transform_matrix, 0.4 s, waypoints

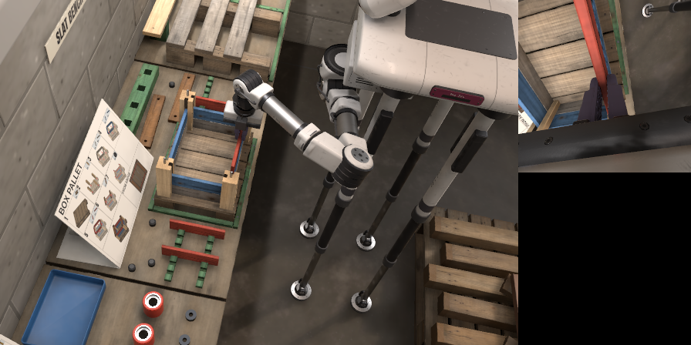R 499 179 243, 0 0 -100, -100 0 0, 9. Base. Camera 413 1268 1583, 0 -59 -81, -98 -17 12
matrix: 0.000 -1.000 -0.003 0.499 -1.000 0.000 0.003 0.179 -0.003 0.003 -1.000 0.243; gripper: 0.009
base: 0.000 0.000 0.000

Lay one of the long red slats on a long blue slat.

matrix: -0.001 -1.000 -0.002 0.499 -1.000 0.001 0.004 0.179 -0.004 0.002 -1.000 0.205; gripper: 0.000
